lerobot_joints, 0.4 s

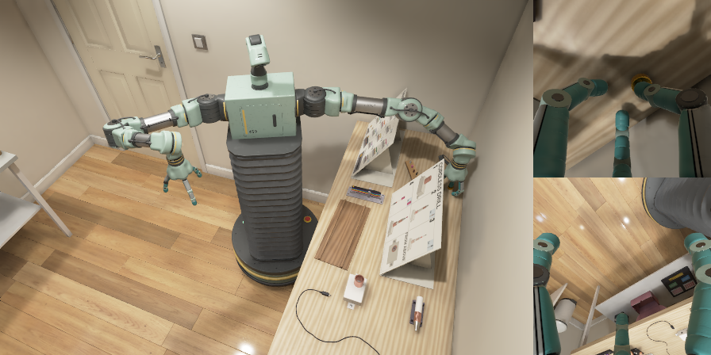R joints 99 67 -82 132 -119 124 114, 342 -304 1066, 0 0 -100, 0 100 0, 142, tips 0 -82 147, 71 41 147, -71 41 147. L joints 83 85 -138 41 -62 65 67, 199 804 822, -1 3 -100, -80 60 3, 37, tips 0 24 145, 24 -14 147, -25 -14 147. Torso joints 394. Base. Camera 1273 91 2101, -68 -6 -73, 0 100 -8
{"right_j1.pos": 99.4, "right_j2.pos": 67.1, "right_j3.pos": -82.1, "right_j4.pos": 132.5, "right_j5.pos": -119.0, "right_j6.pos": 123.7, "right_j7.pos": 113.9, "right_grip.pos": 100, "right_thumb_x.pos": 0.0, "right_thumb_y.pos": -81.8, "right_thumb_z.pos": 146.7, "right_index_x.pos": 70.7, "right_index_y.pos": 40.8, "right_index_z.pos": 146.7, "right_middle_x.pos": -70.7, "right_middle_y.pos": 40.8, "right_middle_z.pos": 146.7, "left_j1.pos": 82.8, "left_j2.pos": 84.8, "left_j3.pos": -138.4, "left_j4.pos": 40.6, "left_j5.pos": -61.6, "left_j6.pos": 65.1, "left_j7.pos": 67.3, "left_grip.pos": 26, "left_thumb_x.pos": 0.0, "left_thumb_y.pos": 24.4, "left_thumb_z.pos": 144.7, "left_index_x.pos": 24.0, "left_index_y.pos": -13.6, "left_index_z.pos": 146.9, "left_middle_x.pos": -24.6, "left_middle_y.pos": -13.9, "left_middle_z.pos": 146.6, "t1.pos": 394.4, "forward.pos": 0.0, "left.pos": 0.0, "turn_left.pos": 0.0}

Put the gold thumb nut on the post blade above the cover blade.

{"right_j1.pos": 99.5, "right_j2.pos": 67.2, "right_j3.pos": -82.1, "right_j4.pos": 132.6, "right_j5.pos": -119.0, "right_j6.pos": 123.8, "right_j7.pos": 113.9, "right_grip.pos": 100, "right_thumb_x.pos": 0.0, "right_thumb_y.pos": -81.8, "right_thumb_z.pos": 146.7, "right_index_x.pos": 70.7, "right_index_y.pos": 40.8, "right_index_z.pos": 146.7, "right_middle_x.pos": -70.7, "right_middle_y.pos": 40.8, "right_middle_z.pos": 146.8, "left_j1.pos": 83.6, "left_j2.pos": 86.4, "left_j3.pos": -137.6, "left_j4.pos": 39.4, "left_j5.pos": -61.9, "left_j6.pos": 67.5, "left_j7.pos": 63.9, "left_grip.pos": 30, "left_thumb_x.pos": 0.0, "left_thumb_y.pos": 33.4, "left_thumb_z.pos": 149.6, "left_index_x.pos": 24.1, "left_index_y.pos": -13.7, "left_index_z.pos": 146.9, "left_middle_x.pos": -24.7, "left_middle_y.pos": -13.6, "left_middle_z.pos": 146.5, "t1.pos": 394.1, "forward.pos": 0.1, "left.pos": 0.1, "turn_left.pos": 0.0}
